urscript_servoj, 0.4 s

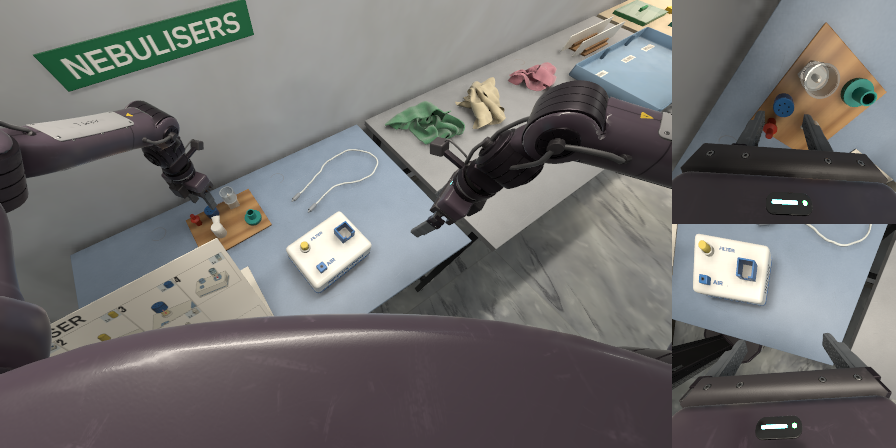R joints 99 70 -104 127 -68 -2 93, 414 -214 1040, 16 22 -96, 80 -60 0, 110. L joints 88 40 -126 59 -58 17 92, 558 385 882, -3 1 -100, -39 -92 0, 54. Torso joints 832. Base. Camera 122 -1 1525, 48 -1 -88, -2 -100 0
servoj([1.7268, 1.2238, -1.8150, 2.2089, -1.1842, -0.0325, 1.6183]) # right
rq_move(0) # right
servoj([1.5289, 0.6929, -2.1920, 1.0280, -1.0075, 0.2901, 1.6015]) # left
rq_move(129) # left
set_torso([0.832])
set_base([0.000, 0.000, 0.0000])

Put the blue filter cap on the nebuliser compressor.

servoj([1.7266, 1.2231, -1.8150, 2.2079, -1.1841, -0.0323, 1.6180]) # right
servoj([1.4818, 0.6694, -2.1876, 0.9837, -0.9786, 0.2923, 1.5984]) # left
set_base([0.000, 0.000, 0.0003])
